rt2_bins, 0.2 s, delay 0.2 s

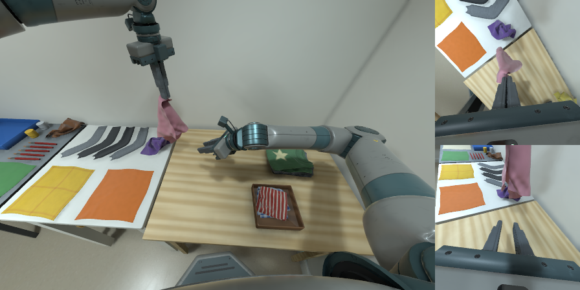R 558 3 197, 48 60 -64, 78 -62 0, 29. L 655 125 397, 0 0 -100, 79 -61 0, 2. Base. Camera 136 -9 660, 68 -8 -73, -11 -99 0

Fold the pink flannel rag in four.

0 128 136 133 145 116 119 203 128 128 128 128 128 128 249 128 128 128
